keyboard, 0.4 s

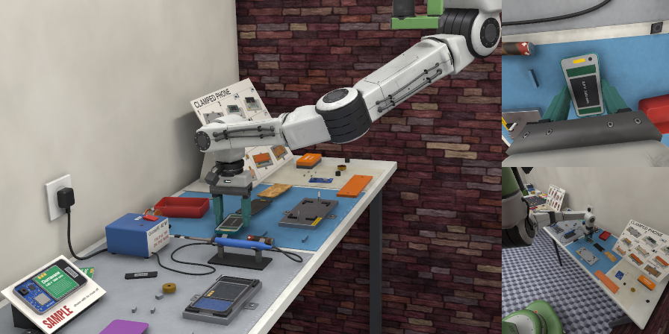R -71 604 1680, 0 100 0, -96 0 29, 58. Base. Camera 1448, -1 27 96, 100 4 0

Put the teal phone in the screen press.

> d8 r27 w4 x10
